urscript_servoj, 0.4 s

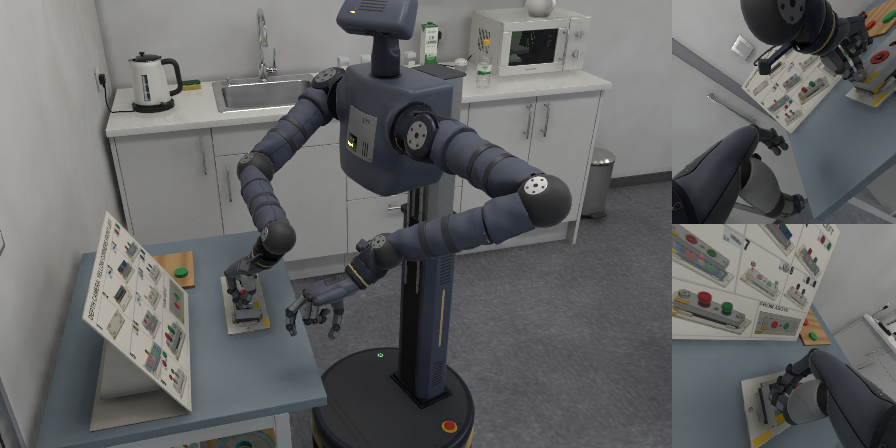R joints 64 -13 -88 66 38 -114 135, 498 85 65, 1 0 -100, 50 -87 1, 0, tips 25 40 122, 23 50 124, 6 55 125, -10 42 57, -22 41 51. L joints 21 91 -56 133 1 -34 69, 440 329 122, 34 10 -94, -89 36 -29, 66, tips 15 -6 125, 24 -87 125, 7 -87 125, -10 -40 66, -21 -39 59. Torso joints 744. Base. Camera 873 1213 897, -43 -77 -48, -87 50 -2
servoj([1.1174, -0.2303, -1.5387, 1.1445, 0.6591, -1.9945, 2.3491]) # right
rq_move(255) # right
set_thumb([0.025, 0.040, 0.122]) # right
set_index([0.023, 0.050, 0.124]) # right
set_middle([0.006, 0.055, 0.125]) # right
set_ring([-0.010, 0.042, 0.057]) # right
set_little([-0.022, 0.041, 0.051]) # right
servoj([0.3694, 1.5811, -0.9745, 2.3162, 0.0221, -0.5982, 1.2073]) # left
rq_move(81) # left
set_thumb([0.015, -0.006, 0.125]) # left
set_index([0.024, -0.087, 0.125]) # left
set_middle([0.007, -0.087, 0.125]) # left
set_ring([-0.010, -0.040, 0.066]) # left
set_little([-0.021, -0.039, 0.059]) # left
set_torso([0.744])
set_base([0.000, 0.000, 0.0000])

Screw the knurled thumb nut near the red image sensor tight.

servoj([1.1116, -0.2314, -1.5409, 1.1448, 0.6625, -1.9880, 2.3469]) # right
rq_move(166) # right
set_thumb([0.012, 0.021, 0.125]) # right
set_index([0.024, 0.070, 0.126]) # right
set_middle([0.006, 0.070, 0.125]) # right
set_ring([-0.010, 0.041, 0.063]) # right
set_little([-0.021, 0.039, 0.059]) # right
servoj([0.3702, 1.5799, -0.9735, 2.3171, 0.0259, -0.6002, 1.2036]) # left
rq_move(80) # left
set_index([0.024, -0.086, 0.125]) # left
set_base([0.000, 0.000, 0.0007])
